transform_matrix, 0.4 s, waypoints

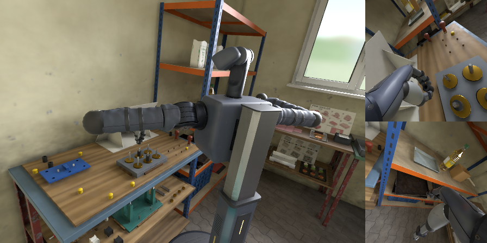R 391 -430 229, 0 0 -100, 100 5 0, 96, tips 15 -12 123, 21 106 124, 4 106 125, -13 107 122, -28 104 102. L 450 306 110, 1 0 -100, -66 75 -1, 13, tips 15 -31 124, 23 -60 126, 6 -59 125, -9 -40 59, -21 -40 53. Base. Camera -585 569 632, 84 -44 -33, -42 -90 12
right matrix: -0.046 0.999 0.003 0.391 0.999 0.046 0.001 -0.430 0.001 0.003 -1.000 0.229; gripper: 0.096; thumb: 0.015 -0.012 0.123; index: 0.021 0.106 0.124; middle: 0.004 0.106 0.125; ring: -0.013 0.107 0.122; little: -0.028 0.104 0.102
left matrix: -0.753 -0.658 0.007 0.450 -0.659 0.753 -0.002 0.306 -0.004 -0.006 -1.000 0.110; gripper: 0.013; thumb: 0.015 -0.031 0.124; index: 0.023 -0.060 0.126; middle: 0.006 -0.059 0.125; ring: -0.009 -0.040 0.059; little: -0.021 -0.040 0.053
base: 0.000 0.000 0.000

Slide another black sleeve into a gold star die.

right matrix: -0.046 0.999 0.004 0.391 0.999 0.046 0.001 -0.430 0.001 0.004 -1.000 0.229
left matrix: -0.866 -0.499 -0.005 0.374 -0.499 0.866 -0.001 0.258 0.005 0.002 -1.000 0.140; gripper: 0.000; thumb: 0.016 -0.048 0.119; index: 0.022 -0.051 0.123; middle: 0.006 -0.052 0.122; ring: -0.010 -0.042 0.057; little: -0.021 -0.041 0.052
